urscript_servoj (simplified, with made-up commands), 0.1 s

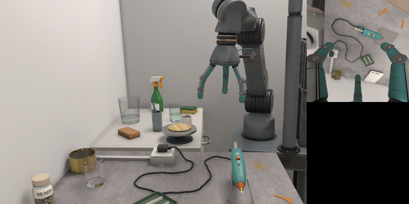R joints -80 29 54 -43 116 -48, 171 528 1060, 8 4 -100, 1 100 4, 125, tips 0 -72 148, 60 35 149, -60 35 149. Torso joints 344. Camera 67 1460 1269, 33 -92 -24, -94 -32 -6
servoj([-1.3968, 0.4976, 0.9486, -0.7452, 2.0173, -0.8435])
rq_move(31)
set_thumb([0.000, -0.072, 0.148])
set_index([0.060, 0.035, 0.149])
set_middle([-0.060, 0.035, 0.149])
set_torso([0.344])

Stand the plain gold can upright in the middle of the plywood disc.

servoj([-1.3462, 0.4081, 1.1770, -0.7241, 1.6542, -0.6635])
rq_move(55)
set_thumb([0.000, -0.064, 0.149])
set_index([0.049, 0.029, 0.150])
set_middle([-0.049, 0.029, 0.150])
